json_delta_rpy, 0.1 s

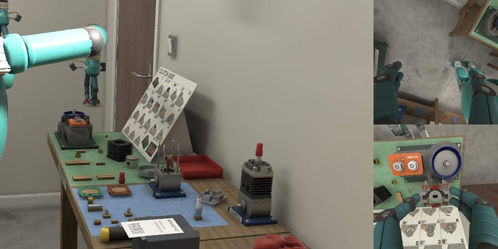R 509 56 157, 2 1 -100, 35 94 2, 57, tips 0 -39 145, 12 35 146, -12 35 147. L 309 407 303, 0 0 -100, 0 -100 0, 126, tips 0 75 145, 12 -74 147, -12 -74 147. Base. Camera -516 -1712 544, 63 75 -22, 77 -63 6

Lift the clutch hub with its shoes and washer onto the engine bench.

{"right": {"position": {"x": 14.0, "y": -13.9, "z": -16.7}, "grip": 0.33}}
